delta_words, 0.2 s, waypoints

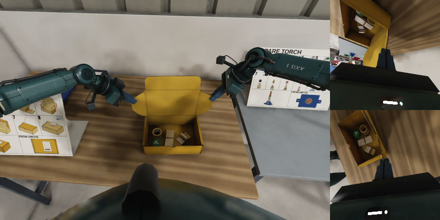R 194 447 473, -47 88 10, 22 1 98, 2. L -129 450 459, 59 76 26, -41 1 91, 2. Base. Head -6 48. Camera 643, 0 74 67, 100 0 0

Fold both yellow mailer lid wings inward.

R left 4 down 1 near 12 tipnear 1 cw 15 tipright 1 close 2 L right 2 near 5 ccw 5 close 2 B500500500
